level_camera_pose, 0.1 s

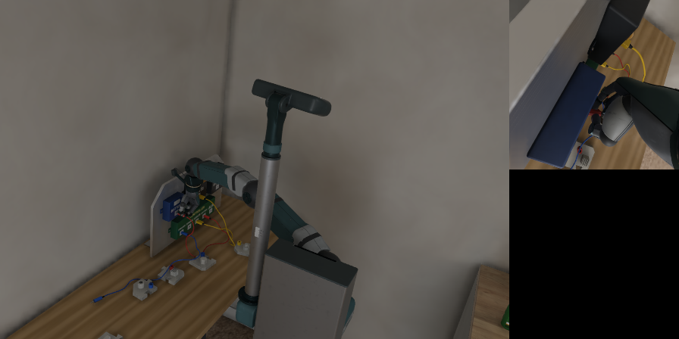R -193 1034 1683, -44 80 -41, 50 59 63, 0, tips 11 36 105, 20 55 108, 6 45 63. Base. Camera 2020, 5 42 91, 99 -11 0
R452758671456580459550559563000t500500500i500500500m500500500 B500500500

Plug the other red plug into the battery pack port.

R451758671456580459550559563000t507511494i501491494
